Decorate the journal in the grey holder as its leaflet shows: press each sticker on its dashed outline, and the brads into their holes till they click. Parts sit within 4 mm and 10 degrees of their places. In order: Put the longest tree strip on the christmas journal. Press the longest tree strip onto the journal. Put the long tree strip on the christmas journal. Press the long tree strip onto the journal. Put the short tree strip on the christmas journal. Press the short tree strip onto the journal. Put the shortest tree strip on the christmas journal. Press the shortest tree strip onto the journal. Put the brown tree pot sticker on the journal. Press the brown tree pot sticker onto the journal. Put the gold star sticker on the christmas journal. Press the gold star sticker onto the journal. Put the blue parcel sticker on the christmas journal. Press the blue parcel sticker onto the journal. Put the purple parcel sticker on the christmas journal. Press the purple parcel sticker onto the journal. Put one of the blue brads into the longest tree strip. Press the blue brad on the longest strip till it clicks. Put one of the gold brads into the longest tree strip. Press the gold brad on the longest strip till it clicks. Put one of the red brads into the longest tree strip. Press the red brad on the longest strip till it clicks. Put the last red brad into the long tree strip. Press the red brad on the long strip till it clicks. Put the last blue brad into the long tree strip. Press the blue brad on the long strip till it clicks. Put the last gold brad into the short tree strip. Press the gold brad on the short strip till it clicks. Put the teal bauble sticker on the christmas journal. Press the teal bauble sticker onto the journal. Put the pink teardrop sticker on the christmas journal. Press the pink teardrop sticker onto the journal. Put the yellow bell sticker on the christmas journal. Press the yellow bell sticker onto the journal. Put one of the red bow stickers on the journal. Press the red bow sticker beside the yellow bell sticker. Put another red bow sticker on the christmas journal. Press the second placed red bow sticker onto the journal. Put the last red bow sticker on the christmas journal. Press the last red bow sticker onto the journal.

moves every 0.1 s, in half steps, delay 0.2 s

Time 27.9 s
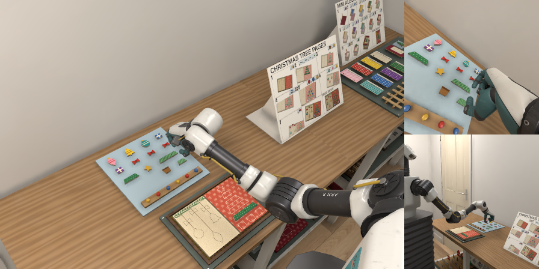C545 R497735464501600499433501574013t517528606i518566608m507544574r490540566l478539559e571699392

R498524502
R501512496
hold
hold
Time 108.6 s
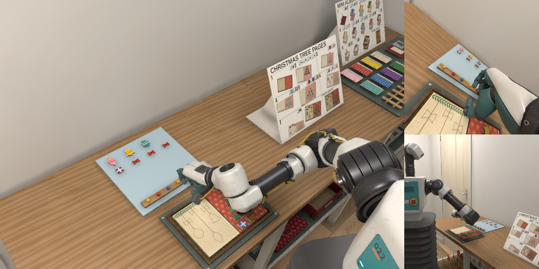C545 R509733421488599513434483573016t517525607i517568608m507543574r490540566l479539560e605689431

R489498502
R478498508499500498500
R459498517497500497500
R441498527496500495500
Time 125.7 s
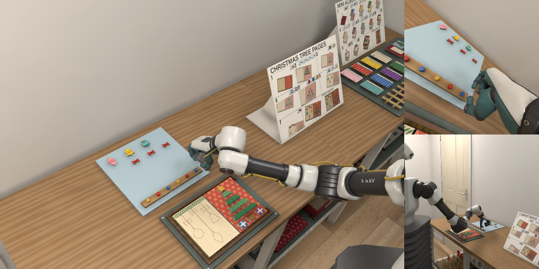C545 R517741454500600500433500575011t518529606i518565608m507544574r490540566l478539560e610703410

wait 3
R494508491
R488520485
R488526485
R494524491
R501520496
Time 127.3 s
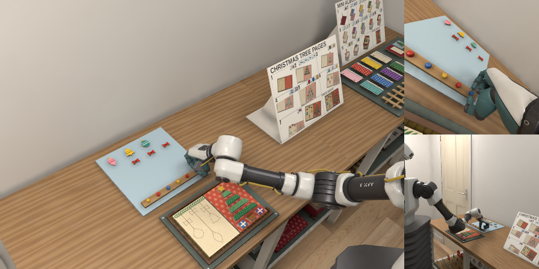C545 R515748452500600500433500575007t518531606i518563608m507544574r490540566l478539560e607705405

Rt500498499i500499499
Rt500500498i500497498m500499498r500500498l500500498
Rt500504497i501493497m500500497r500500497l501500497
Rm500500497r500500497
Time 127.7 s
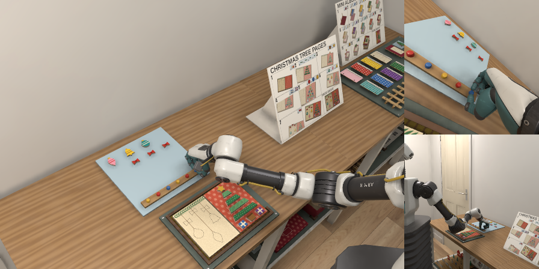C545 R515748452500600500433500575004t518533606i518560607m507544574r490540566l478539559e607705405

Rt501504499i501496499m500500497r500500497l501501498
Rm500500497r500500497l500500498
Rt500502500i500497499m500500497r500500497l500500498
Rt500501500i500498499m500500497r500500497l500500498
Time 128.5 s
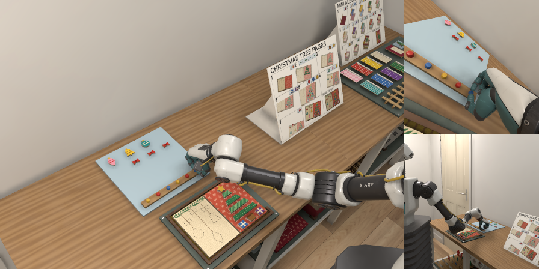C545 R515748452500600500433500575002t518534606i518558607m507544566r490541559l479541553e607705405

R501468496t500502499i501496499
R502446494
R509438477
R523446445
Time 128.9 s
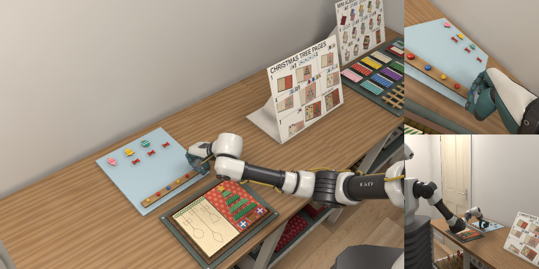C545 R515744451500600500433500575002t518534606i519557608m507544566r490542559l479541553e608705406

R539464418498500499500t500503499
R554482406i500496498
R566492407498500496500t500504498i500495497m500501499r499500499l500500499
R576498416t501505497i501495497m500501498r499501498
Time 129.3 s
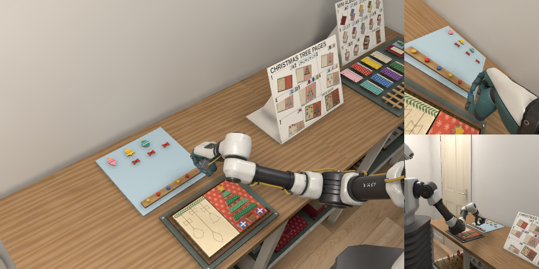C545 R522735438500600500433500575002t518534606i519557608m507544567r490542559l479541553e615707405

R585498427497500498500i501494497m500500497r500501498l500501498
R595500439497500498500t500506497m500500498r500501498
R603500451
R608500465498502496500m500501499
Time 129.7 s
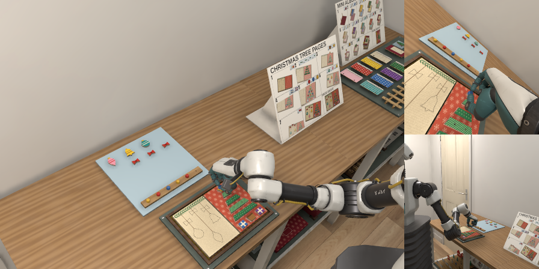C545 R538735423501600499434502575002t518534606i518557608m507544564r490543557l478542551e631710402

R599506475
R577520487497500498500
R548530494
R521528495t501504498i501495497
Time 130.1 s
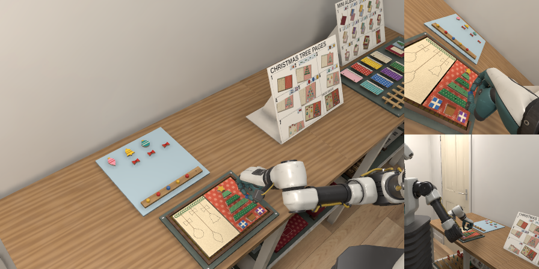C545 R557737418502600498434503575002t518534606i518557608m507545563r490543556l478542551e652699410

R503520495t500502499i500497498m500499501
Rm500499502r500499501l501499501
R497502498i501497498m500499503r500499502l501499502
Rr500499502
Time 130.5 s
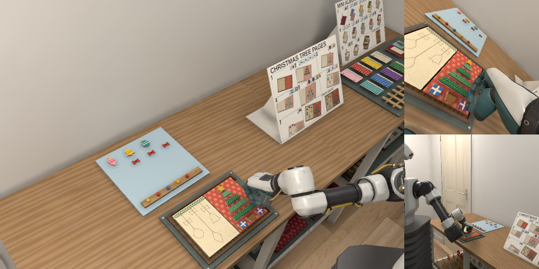C545 R560741418502600497434504575002t518534606i518557608m507545563r490543556l478542551e656698409

hold
hold
hold
hold
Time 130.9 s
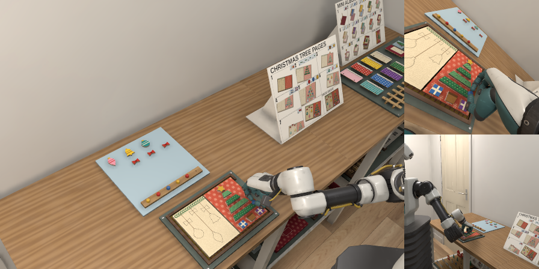C545 R560741418502600497434504575002t518534606i519557608m507544566r490542559l479541553e656699409

R497500498
R495500497
hold
hold
R498498499
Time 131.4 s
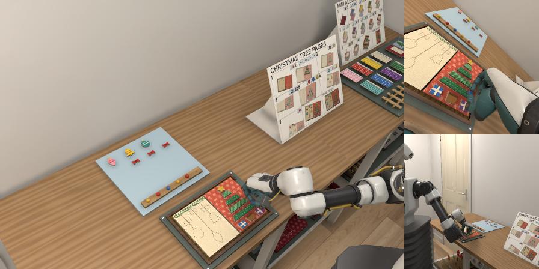C545 R560742418502600497434504575002t518534606i519557608m507544566r490542559l479541553e655700408

hold
hold
hold
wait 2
R498500496
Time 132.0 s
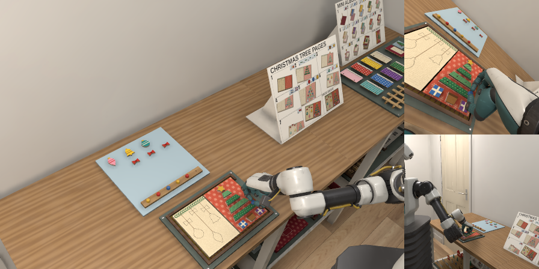C545 R560742418503600497434504575002t518534606i519557608m507544566r490542559l479541553e655699408

R495504494
R495506494
R496508495
R497506498
R497506498
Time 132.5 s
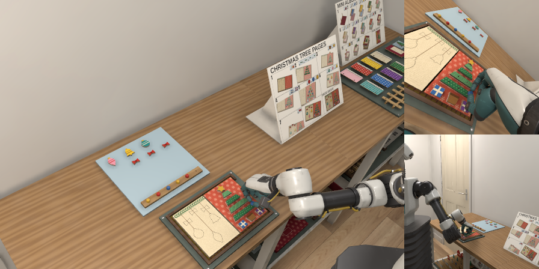C545 R559743417503600497434504575002t518534606i519557608m507544566r490542559l479541553e655701406

R498506499
R499508497
R499508497
R498498499t501504498i500497499
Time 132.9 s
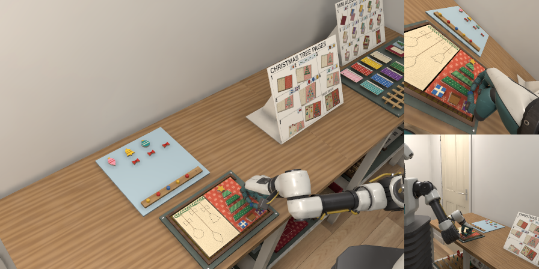C545 R559744417502600497434504575002t518534606i519557607m507544566r490542559l479541553e655703404

hold
R498496499
hold
hold
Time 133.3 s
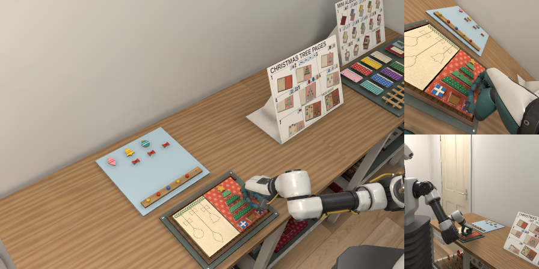C545 R559744418502600497434504575002t518534606i518557608m507544566r490542559l479541553e655703404

hold
Rt500502499i500498499
Rt500499500i500499500
Rt500498500i500502500
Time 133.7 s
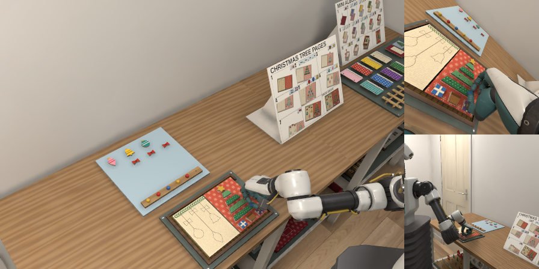C545 R559744417503600497434504575002t518534606i518557608m507544566r490542559l479541553e655703404

Rt500495502i499505500
Rt500496500i499506500
Rt500499500m500499504r500500502l500499502
Rm500500506l500499504
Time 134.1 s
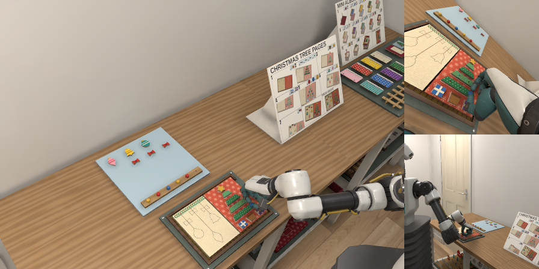C545 R559744417503600497434504575007t518530607i518560608m507544566r490542559l479541553e655703404

Ri500501500m499500506
R499494497m499500504r500500502l500500503
R498486499
R492482504r500500502l500500502
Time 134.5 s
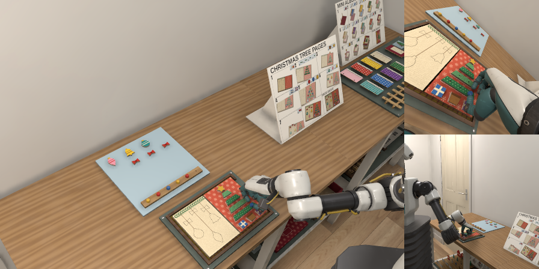C545 R559744417503600497434504575008t518530607i518563608m506544572r490542561l478540557e655702404

R484488513m500500501r500500502
R483496515r500500502
R490504508
R496510499r500499501l501499501
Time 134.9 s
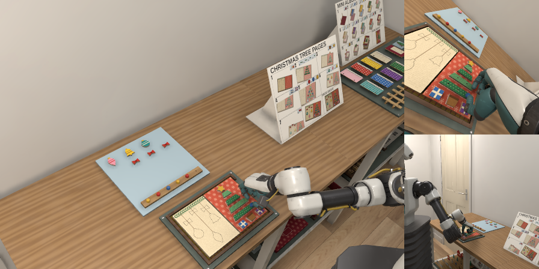C545 R557742419502600497434504575008t518530607i518564608m506543574r490542564l478540559e653700409

R501512496r500499501
R502514494
R503518495t500499501r500499501
R502518497
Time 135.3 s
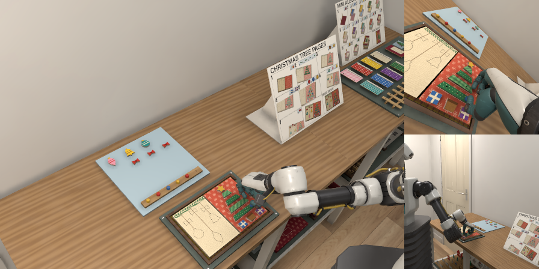C545 R557744420502600497434504575007t518531605i518564608m506543574r490541565l479539560e653702407

hold
Rt501496504
Rt501495505
Rt501495506
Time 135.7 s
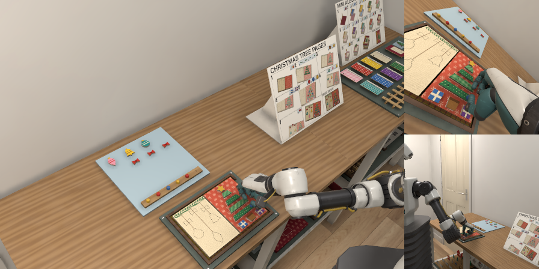C545 R557744419502600497434504575006t517533603i518564608m506543574r490540566l479539560e653702406

R501510498t502495507
R500504500t502494507
R498494503t502492507i500501500
R497474501t502491506
R492454497t501492504
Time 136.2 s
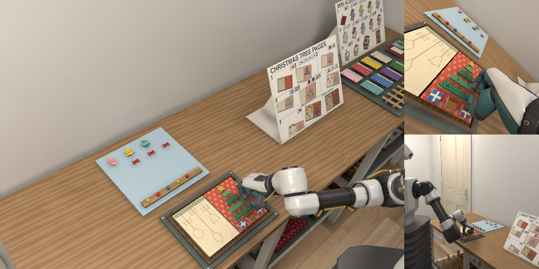C545 R557744420502600497434504575008t518531607i518564608m506543574r490540566l479539560e653701408

R464448507t500498500
R429460522502500501500t499503497
R405478532t499505496
R397492534503500499500
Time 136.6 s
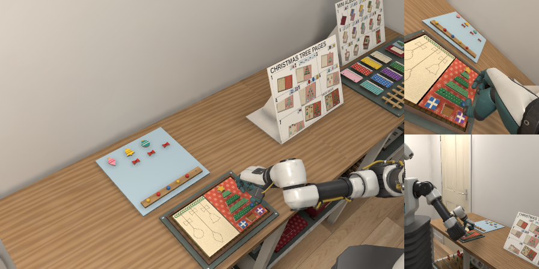C545 R550736422502600497434504575014t518525609i518565608m506543574r490540566l479539560e645701412

R397498534504500501500
R397498534503498502500
R399496535
R399496538503500502500
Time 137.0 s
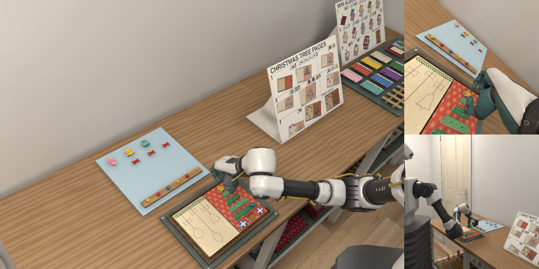C545 R530735429502600498434503575010t518529606i518565608m506543574r490540566l479539560e622709403

R400498536
R403500533503500502500
R420510528
R442520521503500502500
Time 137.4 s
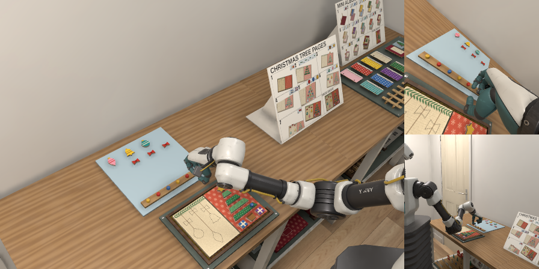C545 R510735437502600499434502575010t518529606i518565608m506543574r490540566l479539560e600707397

R471524511
R492520504502500504500
R503512499
R504506498
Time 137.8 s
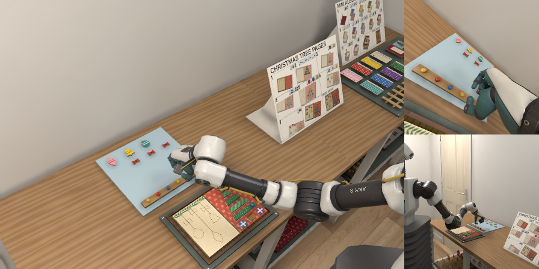C545 R501740440501600500433501575010t518529606i518565608m506543574r490540566l479539560e592705395

hold
hold
hold
hold
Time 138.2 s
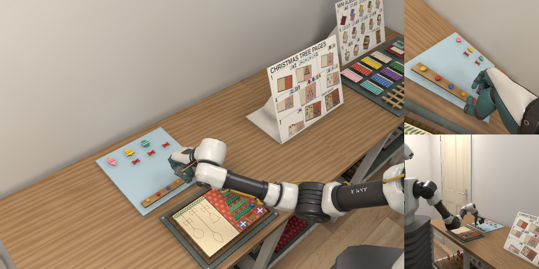C545 R502741440500600500433500575010t518529606i518565608m506543574r490540566l479539560e593706395

R503496499
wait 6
R504494498
hold
hold
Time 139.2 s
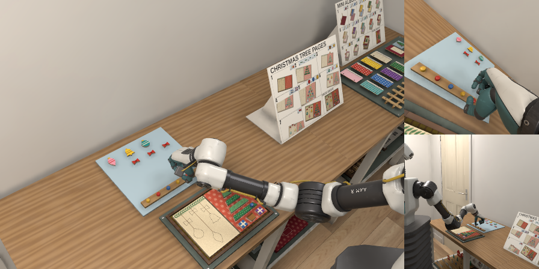C545 R502741440500600500433500575010t518529606i518565608m506543574r490540566l479539560e593706395

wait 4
R496508492
R491518489
R492526487
R496522492
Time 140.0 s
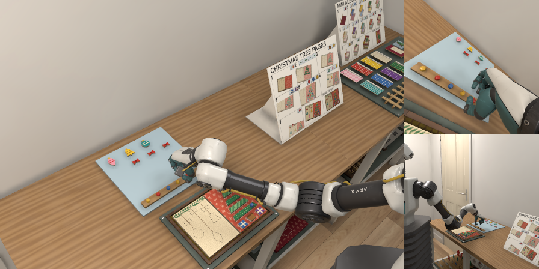C545 R501742440500600500433500575010t518529606i518565608m506543574r490540566l479539560e593706393

R499520497
R501514498
R501506498
R502500497
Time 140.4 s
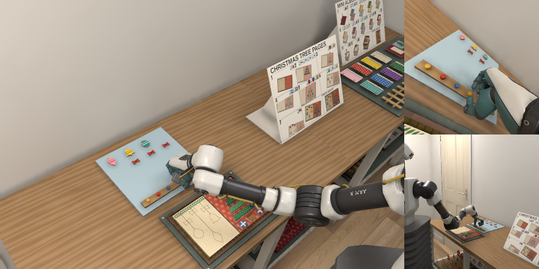C545 R500747439500600500433500575010t518529606i518565608m506543574r490540566l479539560e592706392

hold
Rt500503500i500495500
hold
Rt500503500i501495500
